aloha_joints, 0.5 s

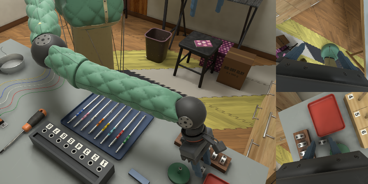R joints 79 4 -80 50 -112 65 17, 1071 124 38, 37 20 -91, 49 -87 0, 44. L joints 113 72 -97 126 -76 98 -126, 586 376 291, 0 0 -100, 0 -100 0, 110. Torso joints 603. Camera 1296 -182 669, -67 26 -70, 34 94 2
[1.980, 1.265, -1.700, 2.194, -1.326, 1.709, -2.202, 1.00, 1.371, 0.076, -1.399, 0.868, -1.955, 1.129, 0.298, 0.40, 0.603]

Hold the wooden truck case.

[1.980, 1.265, -1.700, 2.194, -1.326, 1.709, -2.203, 1.00, 1.363, 0.070, -1.400, 0.851, -1.949, 1.118, 0.268, 0.40, 0.603]
